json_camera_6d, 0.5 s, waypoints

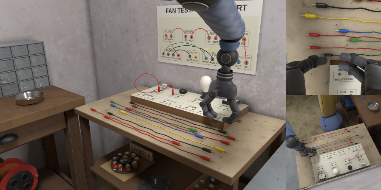R 310 102 1023, -1 93 37, -71 -27 65, 31, tips 0 -27 158, 15 26 160, -15 26 160. Base. Camera 496, -4 -95 -32
{"arm": {"position": [0.310, 0.102, 1.023], "rotation": [-0.707, 0.257, -0.659, -0.707, -0.271, 0.653], "gripper": 0.031, "thumb": [0.000, -0.027, 0.158], "index": [0.015, 0.026, 0.160], "middle": [-0.015, 0.026, 0.160]}, "base": [0.000, 0.000, 0.000]}

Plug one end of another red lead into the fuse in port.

{"arm": {"position": [0.311, 0.108, 1.024], "rotation": [-0.700, 0.259, -0.665, -0.714, -0.253, 0.653], "gripper": 0.030, "thumb": [0.000, -0.027, 0.158], "index": [0.015, 0.025, 0.160], "middle": [-0.015, 0.026, 0.160]}, "base": [0.000, 0.000, 0.000]}
